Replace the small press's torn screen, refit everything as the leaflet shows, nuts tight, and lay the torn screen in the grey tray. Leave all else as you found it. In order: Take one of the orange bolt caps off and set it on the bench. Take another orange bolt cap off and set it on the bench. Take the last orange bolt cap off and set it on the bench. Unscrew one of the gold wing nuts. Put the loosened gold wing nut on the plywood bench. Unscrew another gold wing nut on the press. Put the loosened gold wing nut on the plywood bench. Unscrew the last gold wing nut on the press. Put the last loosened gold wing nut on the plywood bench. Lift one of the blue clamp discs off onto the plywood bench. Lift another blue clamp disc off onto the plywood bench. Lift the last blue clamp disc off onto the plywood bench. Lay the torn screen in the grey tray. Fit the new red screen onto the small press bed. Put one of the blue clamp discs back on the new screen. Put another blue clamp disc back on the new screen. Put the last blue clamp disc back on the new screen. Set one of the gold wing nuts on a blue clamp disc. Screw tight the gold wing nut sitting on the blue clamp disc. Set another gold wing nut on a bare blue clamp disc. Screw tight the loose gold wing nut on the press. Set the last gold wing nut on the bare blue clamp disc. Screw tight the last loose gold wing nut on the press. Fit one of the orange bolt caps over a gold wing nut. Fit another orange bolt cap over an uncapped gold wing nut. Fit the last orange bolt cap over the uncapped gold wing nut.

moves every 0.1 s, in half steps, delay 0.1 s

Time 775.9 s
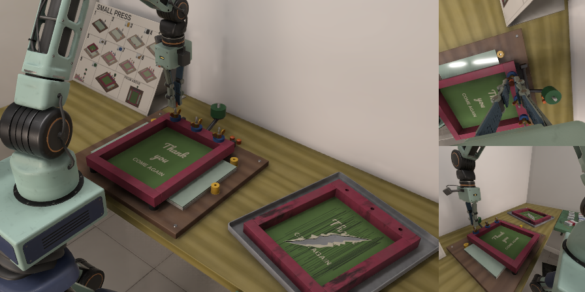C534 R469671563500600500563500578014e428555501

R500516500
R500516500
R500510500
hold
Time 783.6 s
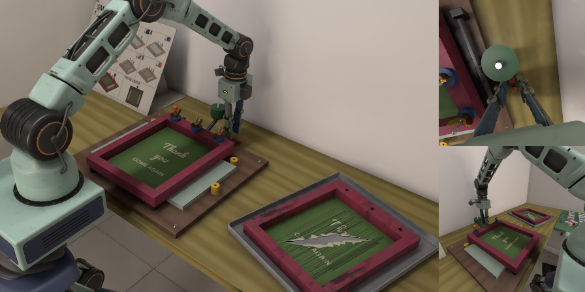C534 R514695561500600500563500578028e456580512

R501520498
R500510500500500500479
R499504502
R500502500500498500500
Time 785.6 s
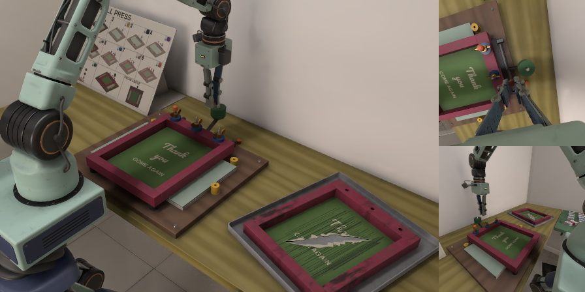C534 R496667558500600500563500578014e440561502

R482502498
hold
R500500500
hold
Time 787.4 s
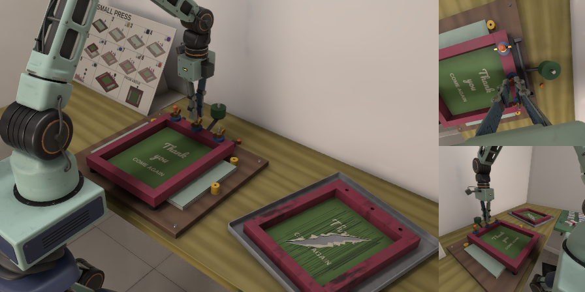C534 R486674550500600500563500578014e435555497

hold
hold
R500504500500500500510
R500504500500500500508
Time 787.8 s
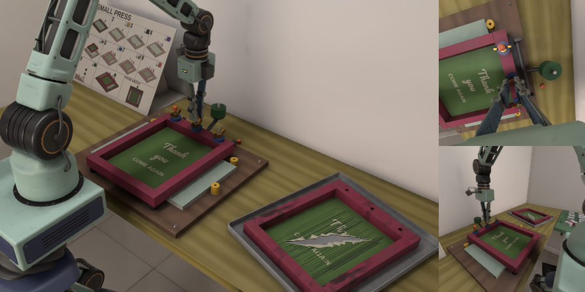C534 R486674550500600500563500578014e435556497

hold
R500500500
R500494500
R500486500
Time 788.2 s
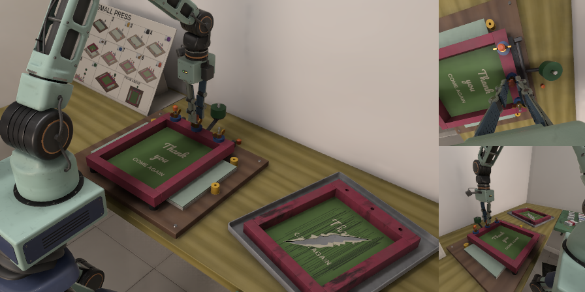C534 R486675550500600500563500578022e435556497

R500478500
R500476500
R500482500
hold
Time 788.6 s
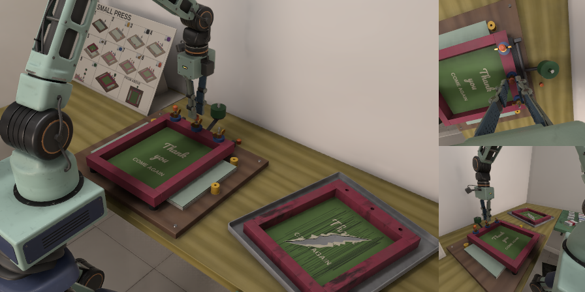C534 R486670550500600500563500578022e434554495

hold
R500500500500500500478
hold
hold
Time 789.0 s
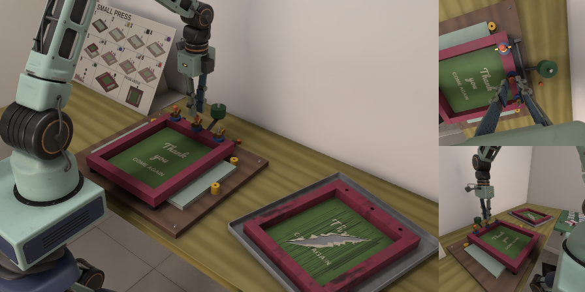C534 R486670550500600500563500578021e434554495

hold
hold
hold
R500502500
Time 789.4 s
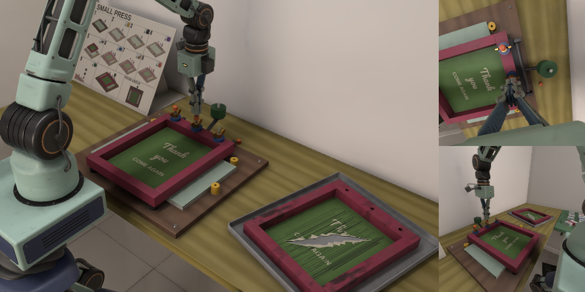C534 R486670550500600500563500578000e434554495

R500508500
R500516500
R500520500
R500522500
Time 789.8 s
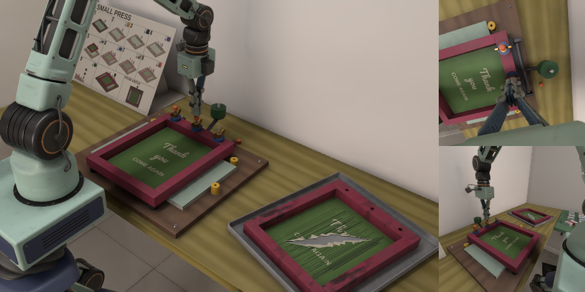C534 R486672550500600500563500578000e434555496

R500532500
R500538500
R500540500
hold
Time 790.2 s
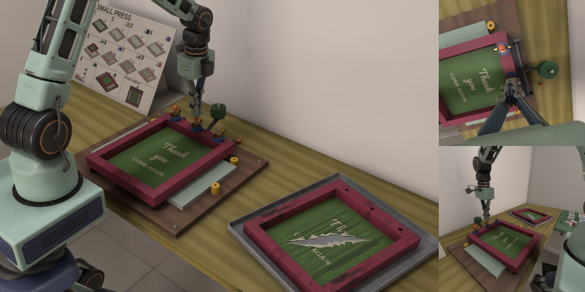C534 R486672550501600501563499578000e435555496

hold
R500522500
R500508500
R500502500
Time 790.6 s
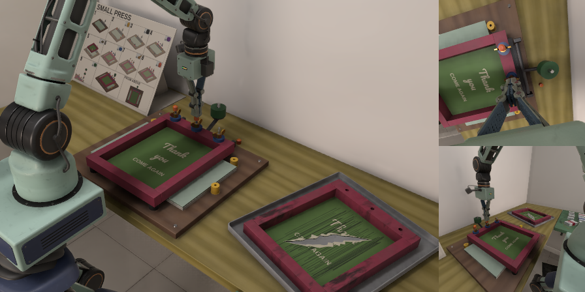C534 R486672550500600501563499578000e435555496

R500496500500500500522
R500492500
R500490500
hold
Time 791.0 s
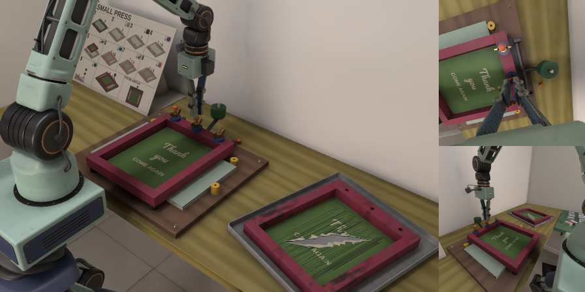C534 R486671550500600500563500578017e434554496

R504498499
R520492503
R544482507e515514516
R572486513
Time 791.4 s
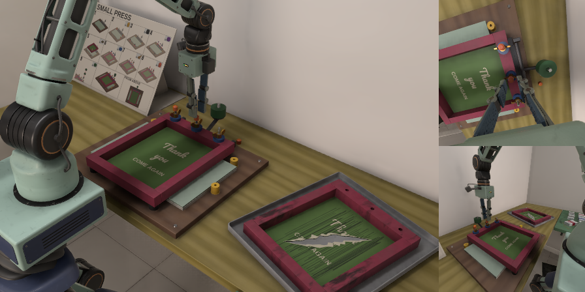C534 R488669550500600500563500578028e435555496

R591494518
R603506520
R597518520
R579546516
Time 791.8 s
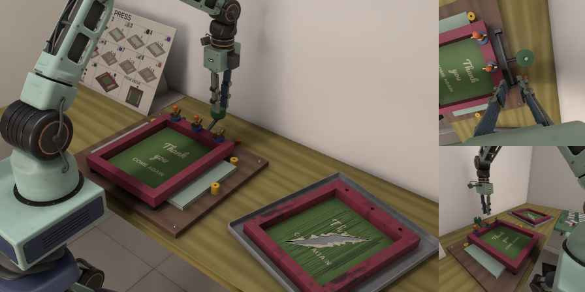C534 R506668554499600500563500578028e445563502

R558572510
R530588506501500498500
R509592503
R501574503
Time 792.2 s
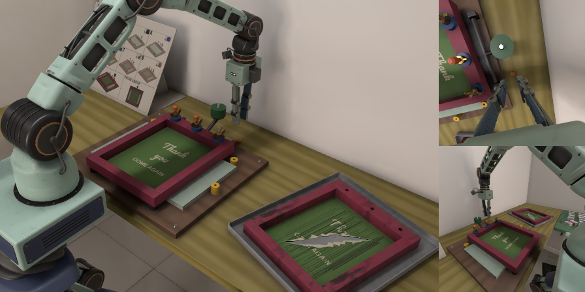C534 R519681556499600500563501578028e456575508

R500546500
R498520499
hold
R500500500
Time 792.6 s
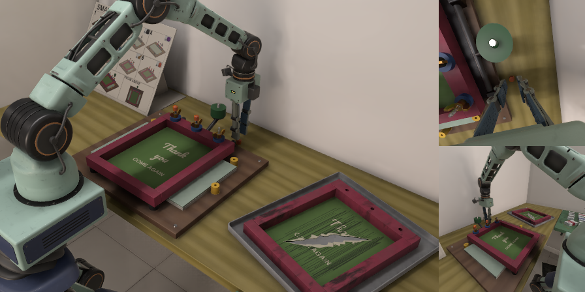C534 R519693556500600500563500578028e459580510

hold
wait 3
R500510500
R500520500
R500526500500502500500
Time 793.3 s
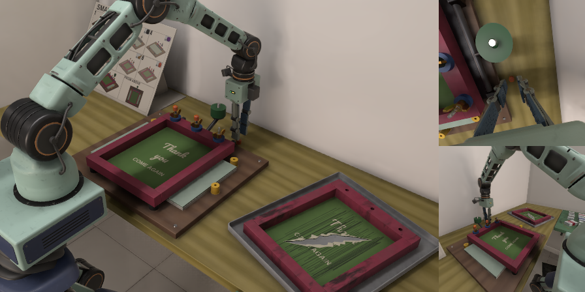C534 R519693556500600500563500578028e459580510

R500528500
R500520500
R500512500500500500479
hold
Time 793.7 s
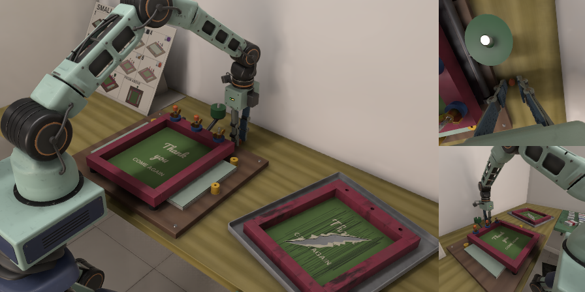C534 R519699556500600500563500577028e460583511

R500500500500498500500
hold
R500500500
hold
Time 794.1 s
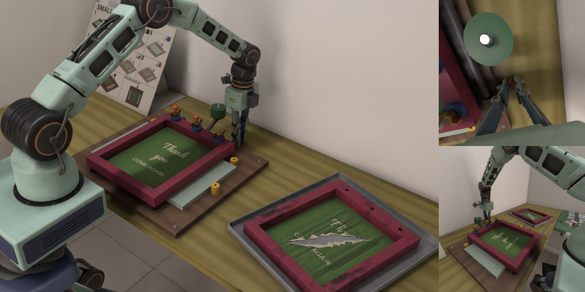C534 R519699556500600500563500578015e460583511

R500498500
R500478500
R500454500e484480496
R500424500
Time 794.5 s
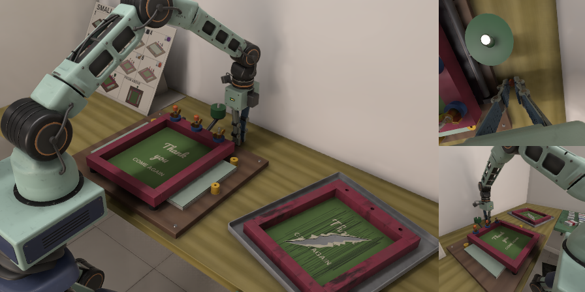C534 R519698557500600500563500578014e460582511

R498404499
R494394492
R485402482
R469426461
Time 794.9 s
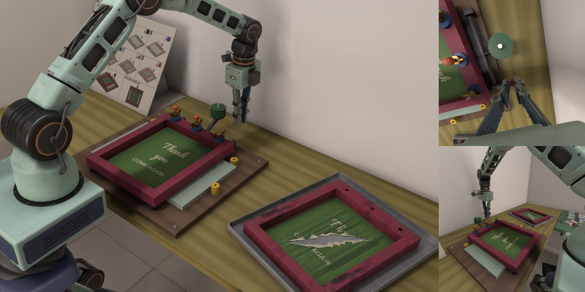C534 R519678556500600500563500578014e455573507

R456454446
R457478448
R470494464
R485502482
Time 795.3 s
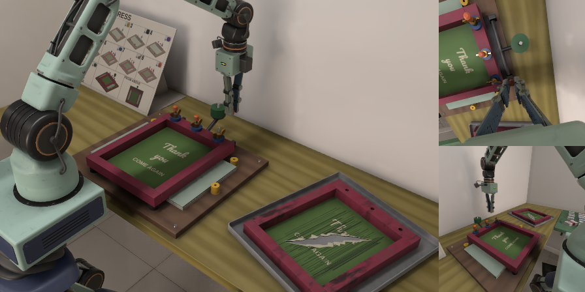C534 R511667546500600501563499578014e447561498

hold
hold
hold
hold
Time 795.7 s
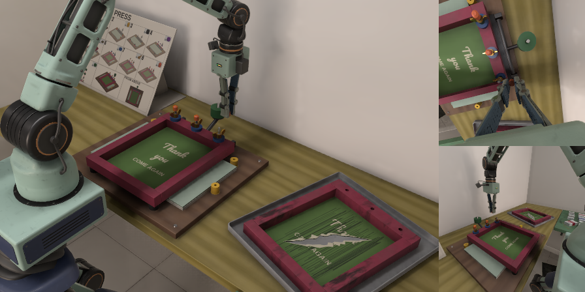C534 R509667544500600500563500578014e445559496

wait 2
R487502483
R474504467
R469510461
R475518468
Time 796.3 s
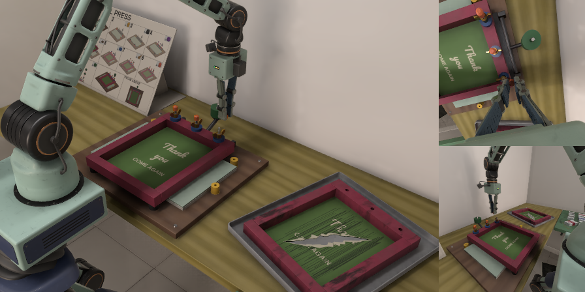C534 R506667540500600500563500578014e443557494

R485522482
R496516494
R500514500
R502514501
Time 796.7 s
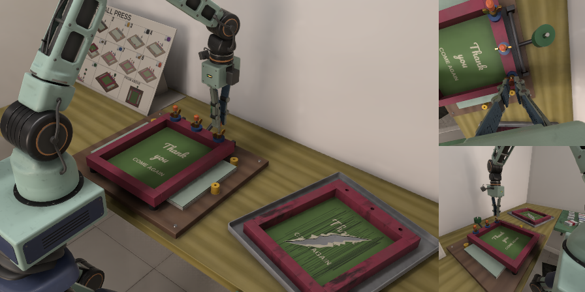C534 R503671536500600500563500578014e442555492

R500516500
R500516500e500504511
R500510500
hold
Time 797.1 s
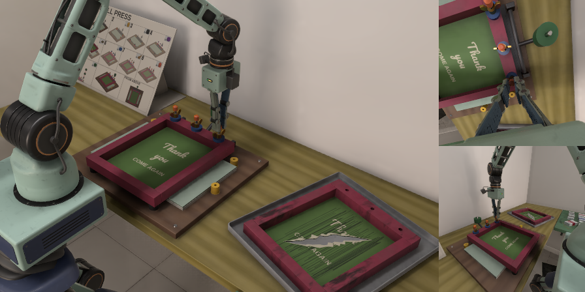C534 R503674536500600500563500578014e443556494

hold
R500504500500500500510
R500504500500500500508
hold
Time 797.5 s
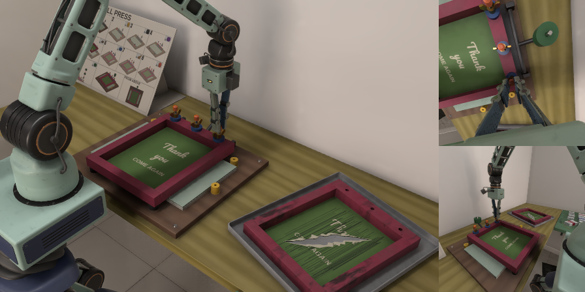C534 R503675536500600500563500578019e443556494

hold
R500494500
R500486500
R500478500
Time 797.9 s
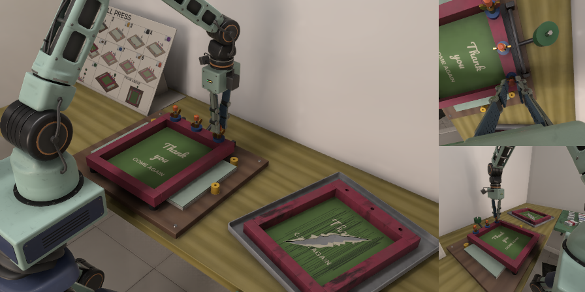C534 R503674536500600500563500578022e443556494

R497476501
R499482502
R500492500
hold
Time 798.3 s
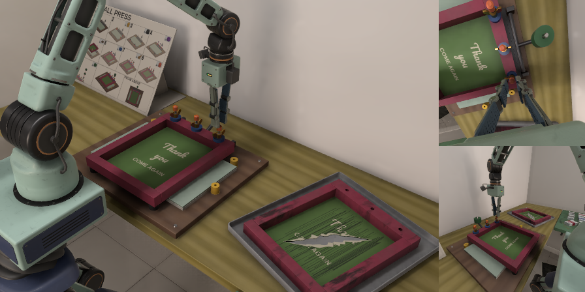C534 R503670536500600500563500578022e441555492

R500500500500500500478
hold
hold
hold
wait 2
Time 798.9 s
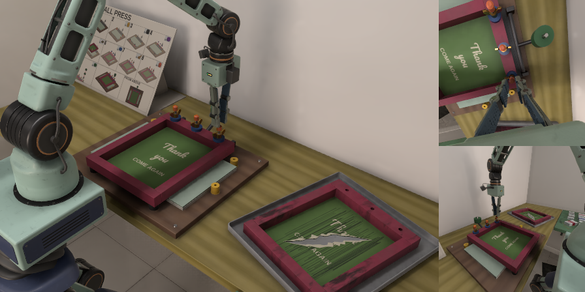C534 R503670536500600500563500578016e441555492

hold
hold
R500502500
R500508500
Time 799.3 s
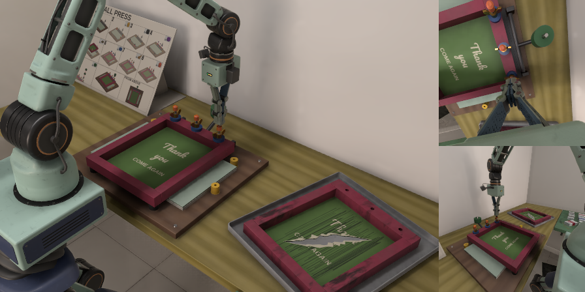C534 R503670536500600500563500578000e441555492

R500516500
R500520500
R500522500
R500532500
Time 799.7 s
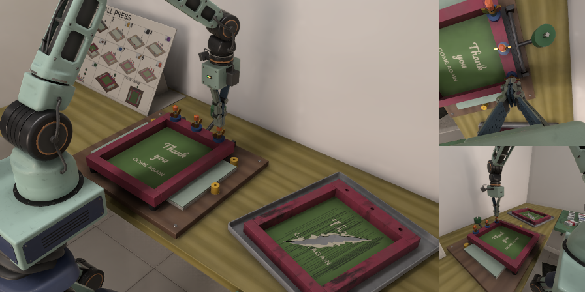C534 R503672536500600500563500578000e442555493

R500538500
R500538500
R501538498
hold
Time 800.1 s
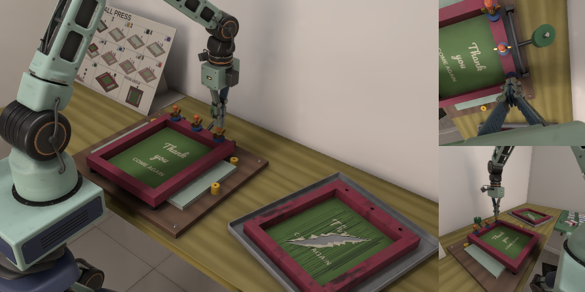C534 R503672536501600501563499578000e442556493

hold
R500522500
R500508500
R501502498497500501500
R501496498500500500522
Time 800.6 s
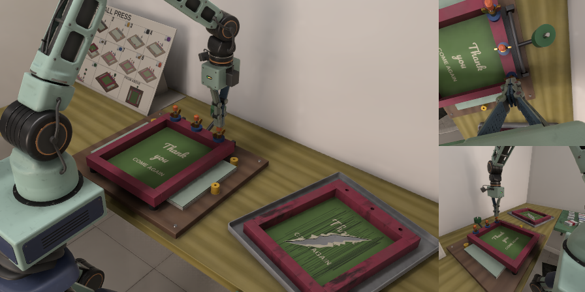C534 R503672536500600500563500578000e442556493

R500492500500500500500
R500488500
hold
R500494500
